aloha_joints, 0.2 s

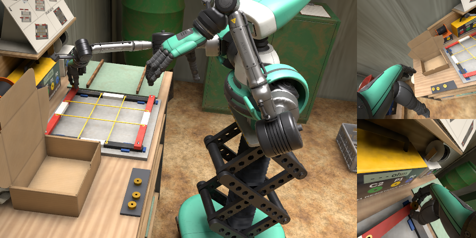R joints 90 17 -71 42 35 -96 91, 699 -277 923, 0 -1 -100, 30 -95 1, 20, tips 15 30 124, 25 65 125, 6 65 125, -10 42 56, -22 41 51. L joints 116 67 -48 104 88 -114 34, 413 323 1268, 0 0 -100, -100 0 0, 96, tips 15 12 123, 21 -106 124, 4 -106 125, -13 -107 122, -28 -104 102. Torso joints 221. Base. Camera 589 1151 1701, -20 -81 -55, -98 18 9
[2.022, 1.166, -0.844, 1.815, 1.534, -1.993, 0.593, 1.00, 0.015, 0.012, 0.123, 0.021, -0.106, 0.124, 0.004, -0.106, 0.125, -0.013, -0.107, 0.122, -0.028, -0.104, 0.102, 1.567, 0.301, -1.238, 0.730, 0.604, -1.682, 1.593, 0.21, 0.015, 0.030, 0.124, 0.025, 0.065, 0.125, 0.006, 0.065, 0.125, -0.010, 0.042, 0.056, -0.022, 0.041, 0.051, 0.221, 0.000, 0.000, 0.000]

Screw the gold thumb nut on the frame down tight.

[2.023, 1.166, -0.844, 1.815, 1.533, -1.994, 0.594, 1.00, 0.015, 0.012, 0.123, 0.021, -0.106, 0.124, 0.004, -0.106, 0.125, -0.013, -0.107, 0.122, -0.028, -0.104, 0.102, 1.528, 0.428, -1.227, 0.939, 0.622, -1.610, 1.455, 0.26, 0.015, 0.027, 0.124, 0.025, 0.068, 0.125, 0.006, 0.069, 0.125, -0.010, 0.043, 0.056, -0.021, 0.041, 0.051, 0.221, 0.000, 0.000, 0.000]
